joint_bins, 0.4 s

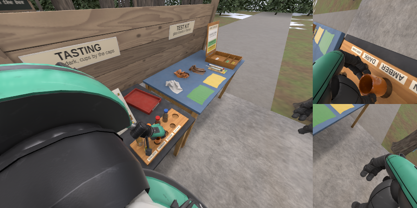R joints 81 48 -71 107 -120 79 -131, 519 -135 422, 0 0 -100, 99 14 0, 50, tips 15 14 124, 24 79 125, 6 79 126, -10 40 66, -21 39 59. L joints 41 80 -101 125 -14 -40 74, 287 275 82, 11 20 -97, -90 43 -1, 33, tips 15 -22 124, 24 -70 126, 6 -70 125, -10 -43 56, -22 -42 51. Torso joints 456. Base. Head 45 45. Camera 58 58 697, 50 50 -71, 71 -71 0

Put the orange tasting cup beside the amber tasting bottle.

128 128 128 128 128 128 128 134 128 128 128 128 128 128 128 128 128 128 128 128 128 128 128 126 127 128 127 124 128 131 50 128 128 128 128 128 128 128 128 128 128 128 128 128 128 128 128 128 128 128 128 128
